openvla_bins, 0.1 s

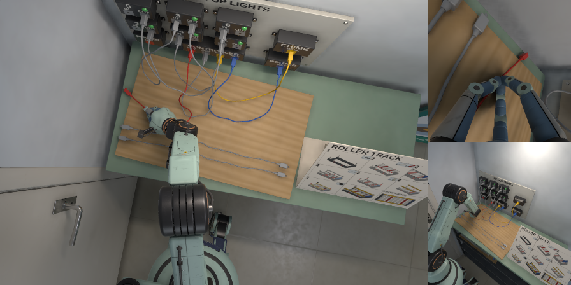R -234 -112 1137, -58 -38 72, 24 -93 -29, 0, tips 0 -4 148, 6 5 149, -5 6 148. Base. Camera 2015, 2 -8 -100

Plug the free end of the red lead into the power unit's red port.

130 125 128 128 127 116 46 128 128 128 128 128 128 128 128 128 128 128 128
